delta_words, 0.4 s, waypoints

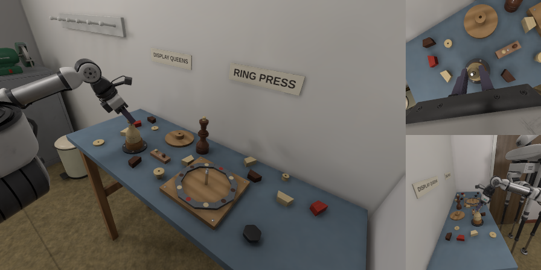R -274 359 693, 37 88 29, 61 1 -79, 26. Base. Camera 498, 2 52 85, 100 -5 0

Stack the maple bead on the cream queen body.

R down 17 tipaway 0 close 25 B500500500
